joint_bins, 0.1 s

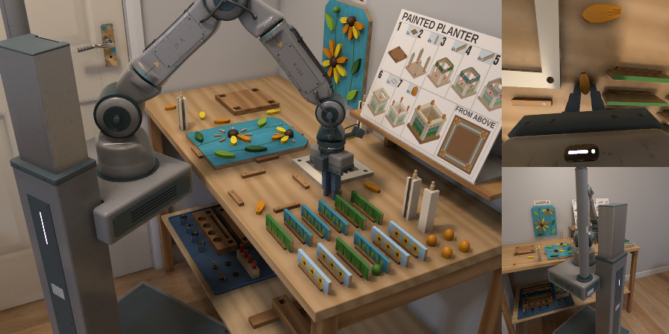R joints 50 40 -14 102 9 35 -49, 312 -467 14, -2 -9 -100, -31 -95 9, 18. Torso joints 470. Base. Camera -777 -992 739, 72 51 -48, 58 -82 -1

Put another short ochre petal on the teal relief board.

127 124 127 128 127 131 129 0 128 128 128 128
